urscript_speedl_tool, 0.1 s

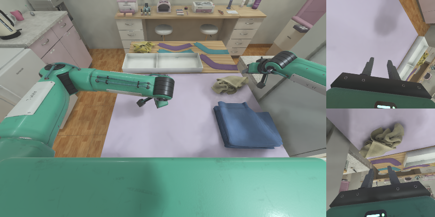R 507 451 561, 10 75 66, -99 4 10, 41. L -40 482 383, -20 86 46, -33 -51 80, 40. Base. Head 0 56. Camera 1489, 0 83 55, 100 0 0

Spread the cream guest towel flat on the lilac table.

speedl(in_tool([0.015, -0.047, 0.000, -0.04, -0.08, -0.66]), a=5) # right
rq_move(160) # right
speedl(in_tool([0.000, 0.000, 0.000, 0.00, 0.00, 0.00]), a=5) # left
rq_move(162) # left
set_base([0.000, 0.000, 0.00])
set_head([0.00, 0.00])
